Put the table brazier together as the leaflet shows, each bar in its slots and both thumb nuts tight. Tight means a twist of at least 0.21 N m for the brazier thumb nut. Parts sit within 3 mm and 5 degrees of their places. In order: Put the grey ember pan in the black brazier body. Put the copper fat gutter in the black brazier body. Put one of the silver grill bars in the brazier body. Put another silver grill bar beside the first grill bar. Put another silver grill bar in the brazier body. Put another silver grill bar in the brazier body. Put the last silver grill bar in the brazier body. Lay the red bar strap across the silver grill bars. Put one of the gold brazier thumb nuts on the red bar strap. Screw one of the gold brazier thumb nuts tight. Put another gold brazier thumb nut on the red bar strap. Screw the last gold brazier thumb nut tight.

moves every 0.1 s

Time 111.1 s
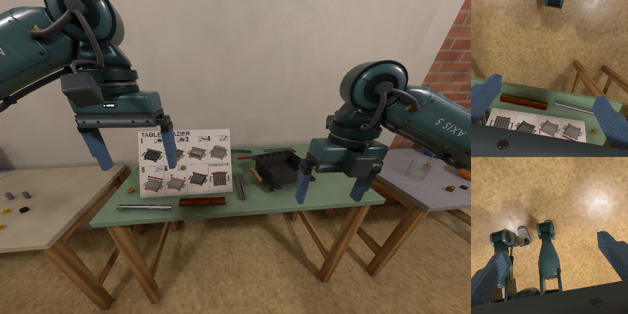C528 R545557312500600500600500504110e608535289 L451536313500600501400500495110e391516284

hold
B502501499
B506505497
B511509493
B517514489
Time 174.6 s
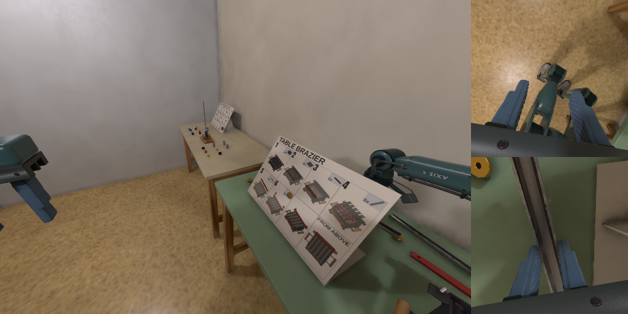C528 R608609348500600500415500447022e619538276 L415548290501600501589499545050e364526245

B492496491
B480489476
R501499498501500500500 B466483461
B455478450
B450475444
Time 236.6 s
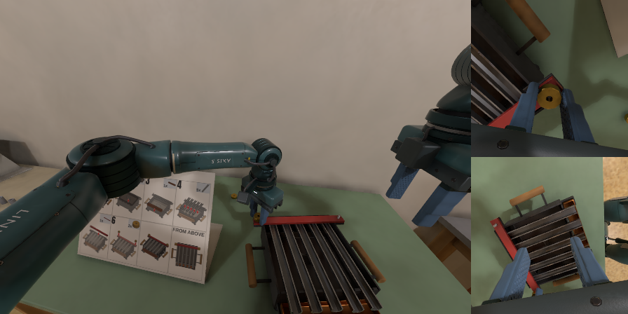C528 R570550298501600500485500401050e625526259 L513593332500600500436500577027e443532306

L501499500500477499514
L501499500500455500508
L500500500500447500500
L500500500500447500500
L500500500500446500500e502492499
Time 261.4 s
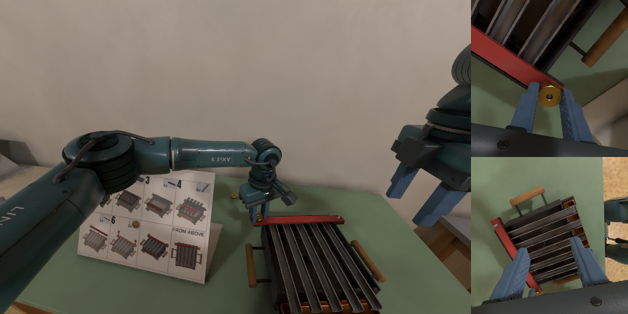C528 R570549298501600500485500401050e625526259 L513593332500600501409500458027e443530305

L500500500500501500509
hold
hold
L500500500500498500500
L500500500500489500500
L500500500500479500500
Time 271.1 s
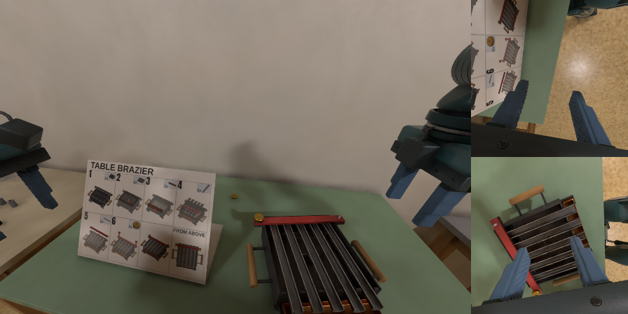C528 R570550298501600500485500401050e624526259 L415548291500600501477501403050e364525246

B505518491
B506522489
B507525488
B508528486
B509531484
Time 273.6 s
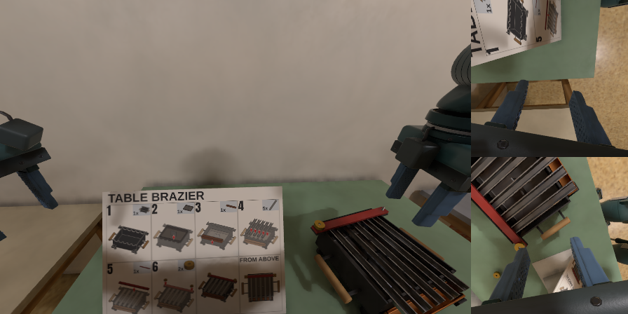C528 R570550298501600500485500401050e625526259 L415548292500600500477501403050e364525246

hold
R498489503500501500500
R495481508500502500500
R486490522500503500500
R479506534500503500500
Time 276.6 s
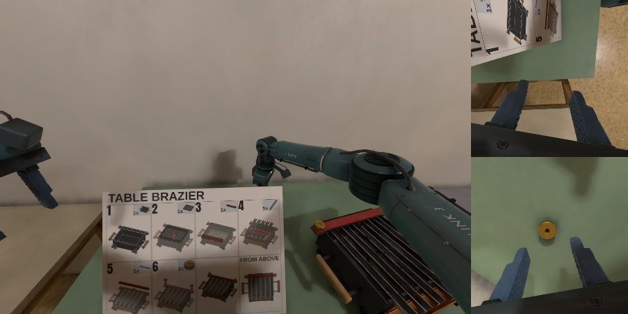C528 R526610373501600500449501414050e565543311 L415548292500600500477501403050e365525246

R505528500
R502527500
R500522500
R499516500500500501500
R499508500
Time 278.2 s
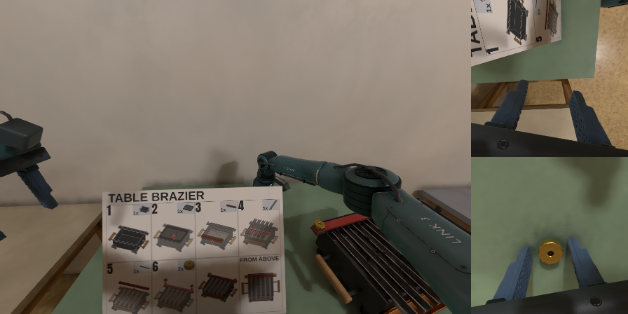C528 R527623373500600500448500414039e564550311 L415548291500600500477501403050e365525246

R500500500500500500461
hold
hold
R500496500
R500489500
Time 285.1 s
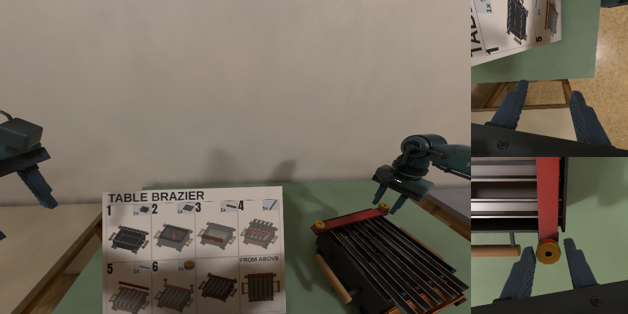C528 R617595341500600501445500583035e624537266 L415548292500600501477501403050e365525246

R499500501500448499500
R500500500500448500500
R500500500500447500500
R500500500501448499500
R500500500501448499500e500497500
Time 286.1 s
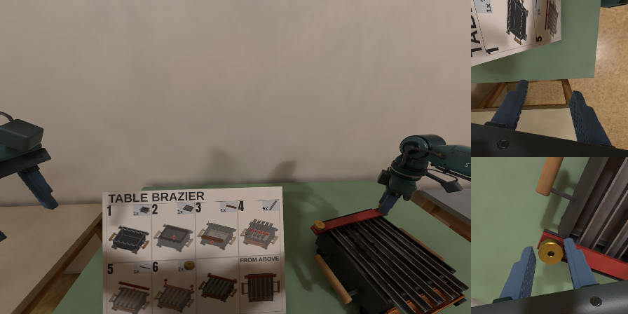C528 R617595341500600500444501417035e624537266 L415548292500600500477501403050e365525246

R500500500500448500500
R500500500500448499500e500498498
R500500500500448499500
R500500500500447500500
R500500500500447500500
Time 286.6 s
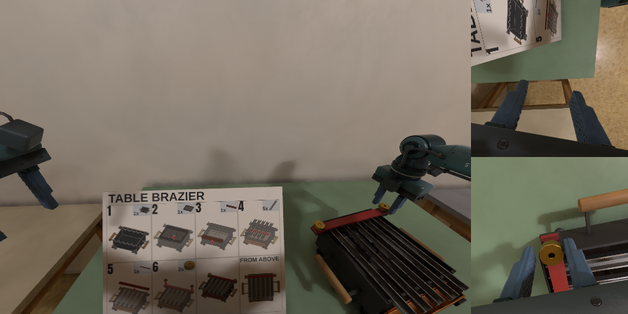C528 R617595341500600500537500407035e624537266 L415548291500600500477501403050e365525246

R501500500500448500500
R500500500500448499500
R500500500501448499500e500498500
R500500499500455500482
R500500500500491500500
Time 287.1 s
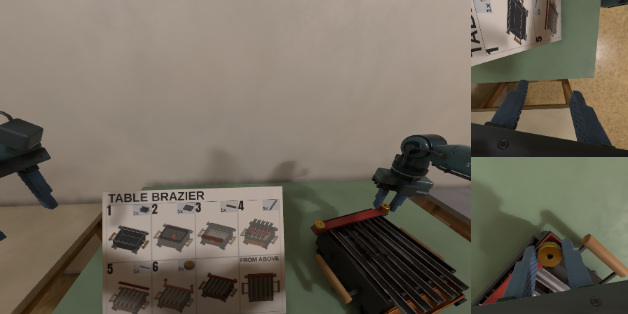C528 R617595341500600501594500467028e624537266 L415548291500600500477501403050e365525246

R500500500500530500500
R500501500500549501500
R500501501500552501500
R499501501500552501500
R499501501500552501500e499497502
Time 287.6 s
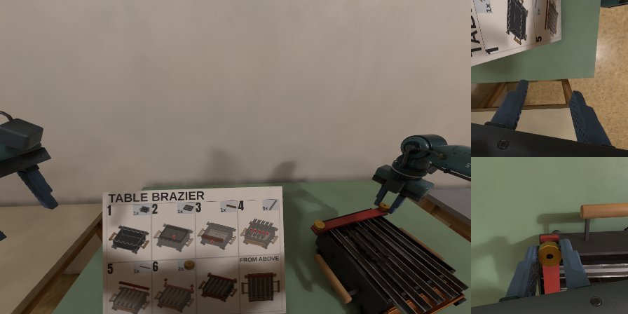C528 R618595341500600500534500406027e624537266 L415548292500600501477501403050e365525246

R499501501500553501500
R499501502500553501500
R499501502500552501500
R499501502500552500500
R499500503500552500500
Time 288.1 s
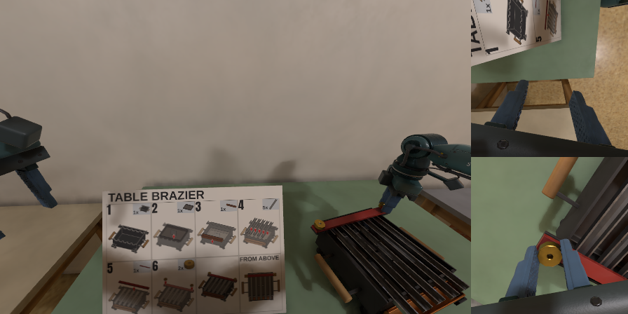C528 R618595340500600500440500420027e624537266 L415547292500600501477501403050e365525246

R499500503501552501500e500497500
R499500503501553501500
R500501503501553500500
R500501503501552500500
R501500502500552500500
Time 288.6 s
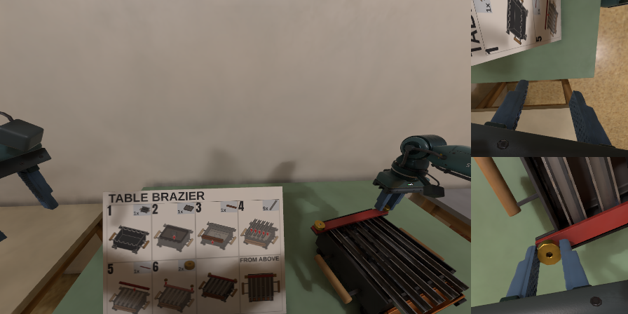C528 R617595341500600500400500504026e624537266 L415548292500600501477501403050e365525246

R500500502500552500500
R500500502500553500500e499497501
R500500502501553501500
R500500502501552501500
R500500502500552500500
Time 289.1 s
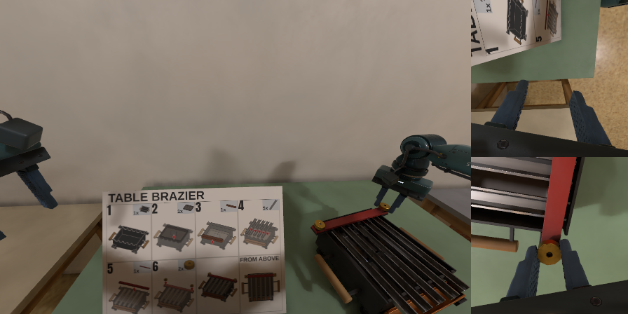C528 R617595341500600500448500585026e624536266 L415548292500600501477501403050e365525246

R500500502500552501500
R500500502501553501500
R500500502501553500500e500498500
R500500502501552500500
R500500502501552501500
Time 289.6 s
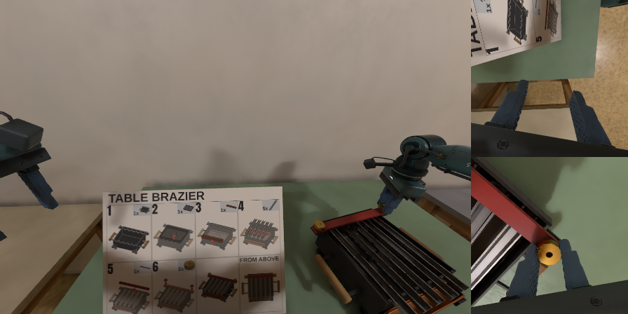C528 R617595340500600500542500591025e624536266 L415548292500600501477501403050e365525246

R500500502501552501500
R500500502501549500500
R500500503500531500500
hold
R500500503501502500500
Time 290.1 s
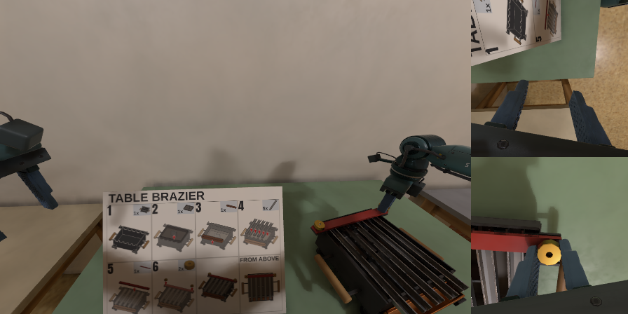C528 R617595340500600500584500554025e624537267 L415548292500600501477501403050e365525246

hold
hold
R500500500500500500500
hold
hold
hold
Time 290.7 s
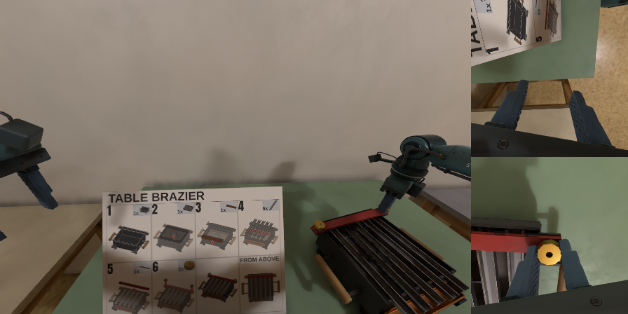C528 R617595340500600500585500553025e624537266 L415548292500600500477501403050e365525246

R500500502501477500515
R500500503501455500510
R500501502500447500500
R500501500500448500500
R500500500501448500500
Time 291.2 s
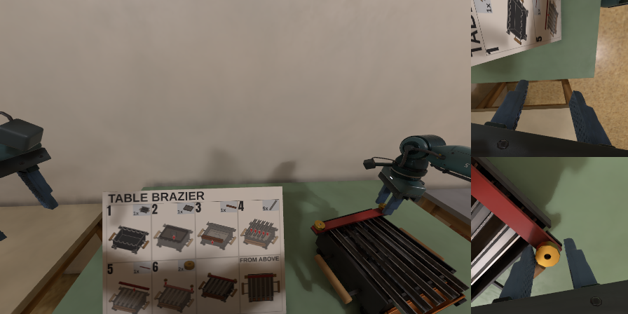C528 R617596341500600500520500598035e624537266 L415548291500600500477501403050e365525246

R500499500501448499500
R500500500500447499500e499497501
R500501500500447499500
R500500500500448500500
R500500499500448500500
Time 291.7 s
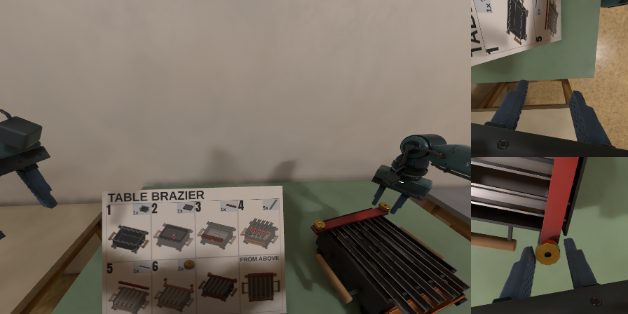C528 R617595341500600500430500571035e624537266 L415547291500600500477501403050e365525246

R500500500501448499500
R500500500501447499500
R500500500500447500500e500498499
R500500500500448500500
R500500501500448499500
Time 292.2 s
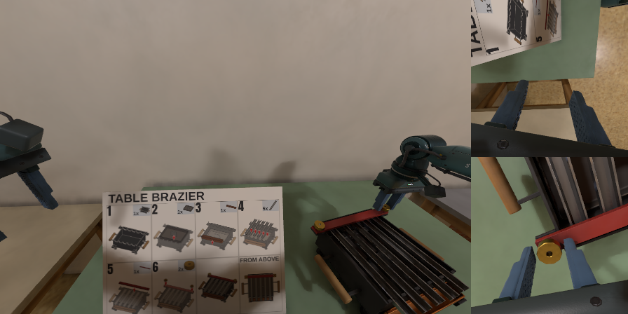C528 R617596341500600501402500481035e624537266 L415548292500600501477501403050e365525246

R500500500500448499500
R500500500500448500500
R500500499500448500500
R500500500500447500500e500499498
R500500500501447499500
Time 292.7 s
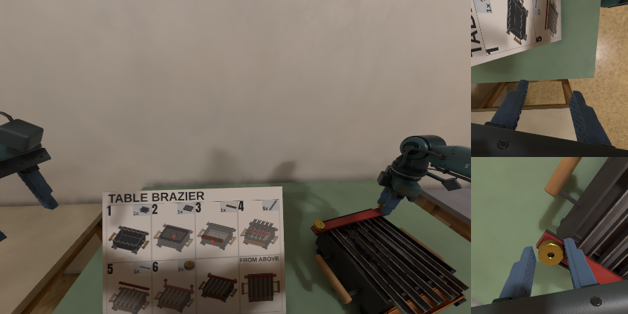C528 R617596341500600500461500408035e624538266 L415548291500600500477501403050e365525246

R500500501501448499500
R500500500500448500500
R500500500500448500500
R500500500500448499500e499497501
R500500500500447499500
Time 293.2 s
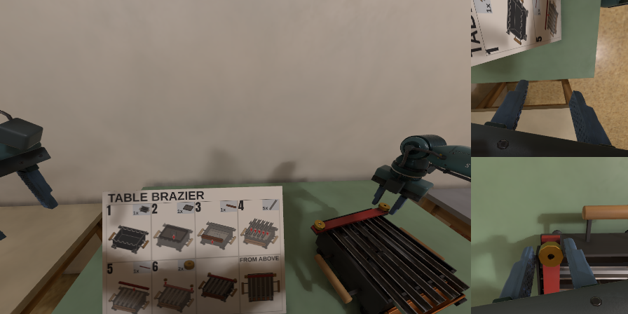C528 R617595341500600501554500416035e624537266 L415548291500600500477501403050e365525246

R500499500500447499500
R501500499500448499500
R500500500500455500482
R500500500500491500500
R500501500500530500500
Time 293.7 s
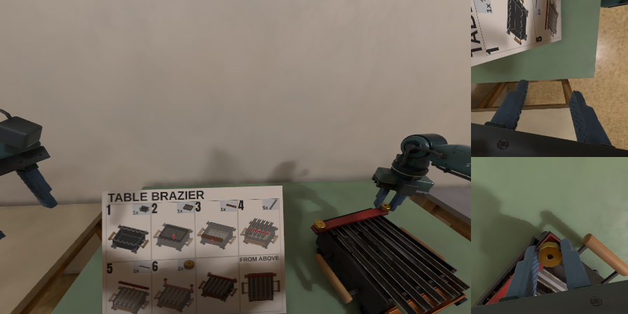C528 R617595341500600501590500456027e624538266 L415547292500600500477501403050e365525246

R500501500500549501500e500497500
R499501500500552501500
R499501500500553501500
R499501501500553501500
R499501501500552501500
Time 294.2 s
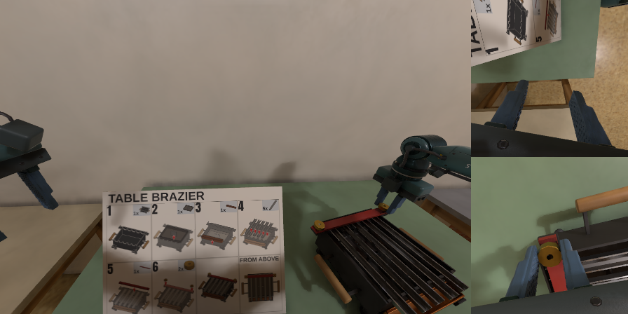C528 R618595341501600500514500401026e624538266 L415548292500600501477501403050e365525246

R498501501500552501500
R498501502500552501500
R498501502500552501500e499496501
R499500502501553500500
R500500502501553500500
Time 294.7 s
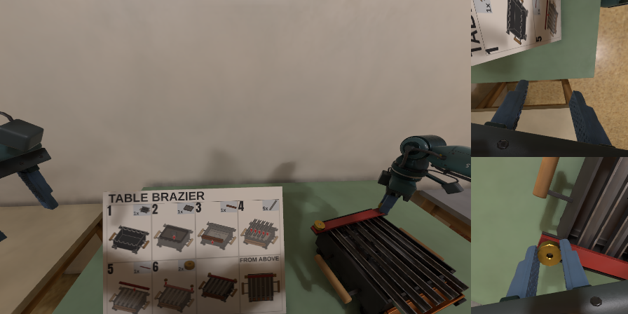C528 R617596340500600500426500433026e624537266 L415548292500600501477501403050e365525246

R500500503501552500500
R500500503501552500500
R500500503501552501500
R500500503501553501500
R500500503500553500500
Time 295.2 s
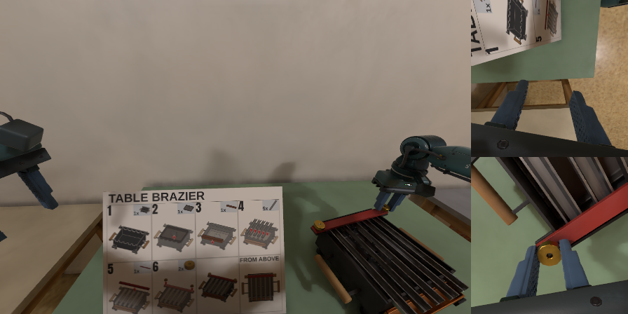C528 R617596340500600500403500524026e624538266 L415548292500600501477501403050e365525246

R501500503500552500500e499497501
R501500503501552500500
R501500503501553500500
R501500503501553500500
R501500503501552500500
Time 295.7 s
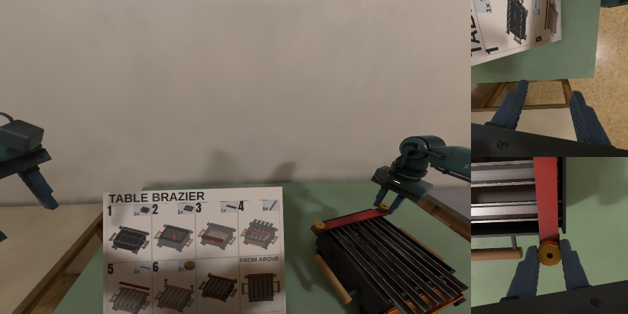C528 R617596340500600500466500594026e624538266 L415548292500600501477501403050e365526246

R501500502501552500500
R501500502501553500500e500498499
R501500502501553500500
R501500502500552501500
R501500502500552501500
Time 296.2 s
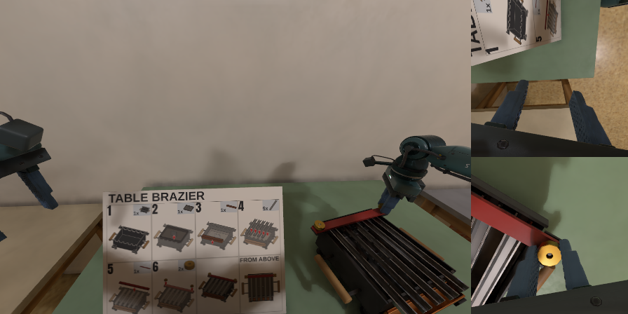C528 R617596341500600500558500581026e624537266 L415548292500600501477501403050e365525246

R501500502500549500500
R501500502501531500500
R501500502501511500500
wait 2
R500500500500500500500
hold
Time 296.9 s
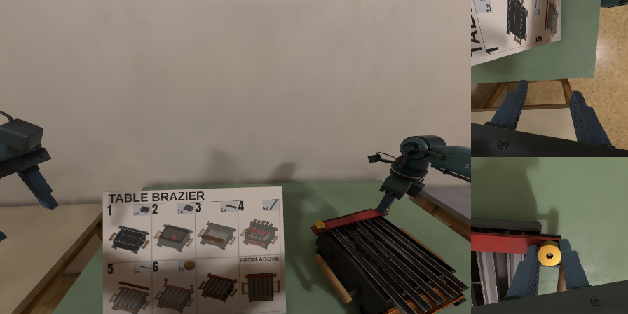C528 R617596340500600500584500554026e624538266 L415548292500600500477501403050e365525246

hold
hold
R501500501500478500515
R501500501501456500510
R501500501501448500500
R500500501500447499500
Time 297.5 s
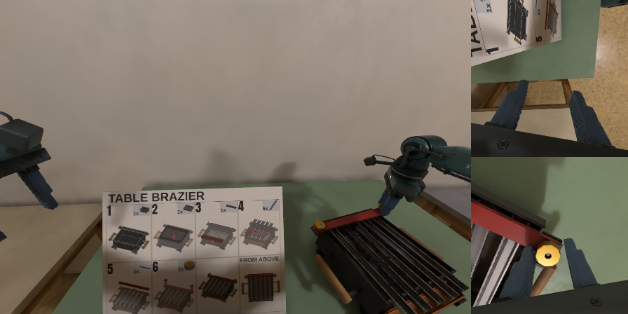C528 R617596341500600501548499588036e624538266 L415548291500600500477501403050e365525246

R500500501500447499500
R500501500500448499500
R500500499500448500500e500497498
R500500500500448500500
R500499501501448500500
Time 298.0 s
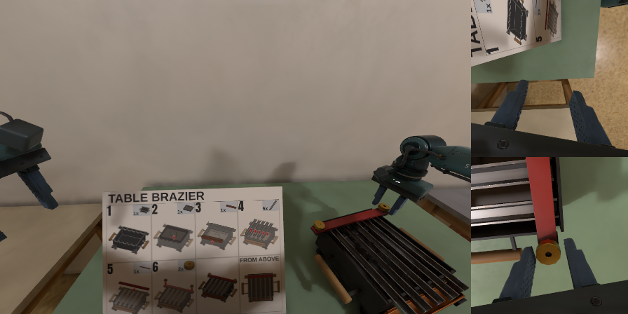C528 R617596341500600500454500589036e624538266 L415548292500600500477501403050e365525246

R500500500501447499500
R500500500501447499500
R500501499500448499500
R500500500500448499500
R500500500500448500500e500499499
